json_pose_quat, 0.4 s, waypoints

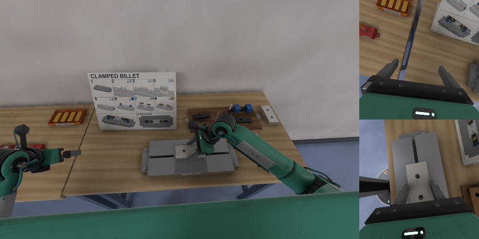R 427 -74 935, 0 51 -86, 100 0 0, 57. L 410 430 1003, 51 3 -86, 6 -100 0, 110. Base. Head -4 52. Camera 128 -4 1544, 61 -4 -79, -7 -100 0
{"right": {"position": [0.427, -0.074, 0.935], "rotation": [0.187, -0.683, -0.681, -0.187], "gripper": 0.057}, "left": {"position": [0.410, 0.430, 1.003], "rotation": [0.008, -0.964, -0.029, -0.266], "gripper": 0.110}, "base": [0.000, 0.000, 0.000], "head": [-0.069, 0.907]}

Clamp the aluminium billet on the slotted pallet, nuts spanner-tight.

{"right": {"position": [0.427, -0.074, 0.925], "rotation": [0.187, -0.683, -0.681, -0.188], "gripper": 0.047}, "left": {"position": [0.409, 0.430, 1.003]}, "head": [-0.066, 0.907]}
